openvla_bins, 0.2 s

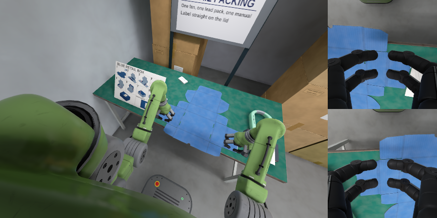R 374 207 668, -12 52 84, -89 -44 14, 15, tips 18 -16 131, 18 16 130, -18 16 130, -18 -16 130. L 7 59 775, 13 63 77, -89 -27 37, 15, tips 18 16 131, 18 -15 130, -18 -15 130, -18 15 131. Base. Camera 794, 0 -58 -82

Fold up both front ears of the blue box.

128 128 128 128 128 128 31 128 128 128 128 128 128 128 128 128 128 128 128 128 128 128 128 128 128 30 128 128 128 128 128 128 128 128 128 128 128 128 134 146 126
